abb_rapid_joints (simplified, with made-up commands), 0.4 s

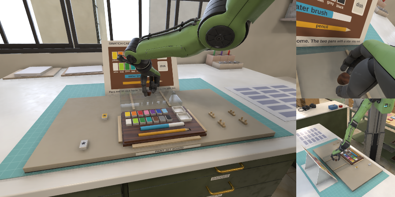R joints 15 39 55 -77 95, 396 -602 67, 0 0 -100, -29 -96 0, 32, tips 15 23 124, 24 70 126, 6 71 125, -10 40 66. Torso joints 925. Camera 213 -7 337, 27 -86 -44, -95 -31 1
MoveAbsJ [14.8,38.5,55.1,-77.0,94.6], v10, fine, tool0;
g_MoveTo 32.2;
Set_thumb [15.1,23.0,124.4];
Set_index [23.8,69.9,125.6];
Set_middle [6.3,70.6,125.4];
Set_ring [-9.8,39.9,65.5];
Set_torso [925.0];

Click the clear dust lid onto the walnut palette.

g_MoveTo 3.7;
Set_thumb [16.0,37.7,122.0];
Set_index [23.1,59.8,124.0];
Set_middle [6.3,61.1,123.8];
Set_ring [-9.8,39.9,62.5];
